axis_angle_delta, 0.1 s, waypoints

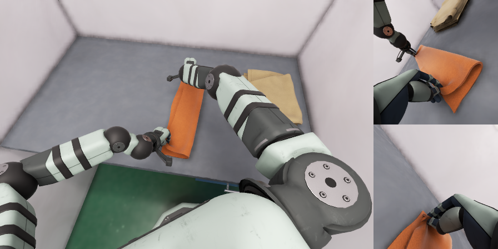R 727 -336 852, 32 -20 -93, 80 -47 38, 0, tips 11 31 103, 18 40 105, 4 41 105, -11 38 102. L 410 -78 854, 0 0 -100, -69 72 0, 0, tips 13 -48 101, 20 -52 105, 4 -31 99, -10 -40 102. Base. Head -26 60. Camera 116 -30 1510, 44 -22 -87, -44 -90 0

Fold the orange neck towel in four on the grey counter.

right position: 0.2 0.2 -0.7; rotation: 0.44 0.89 -0.14 0.3; thumb: 0.8 3.8 -2.4; index: -0.4 -2.5 -1.6; middle: 0.1 -1.3 -0.7; ring: 0.0 0.0 0.0
left position: 0.2 0.1 -0.7; rotation: -0.39 -0.49 0.78 0.7; thumb: 0.6 -2.8 -2.2; index: -0.4 2.4 -1.1; middle: 0.0 0.3 -0.2; ring: 0.0 -0.1 0.0
base: 0.0 0.0 0.0
head: 0.2 -0.3
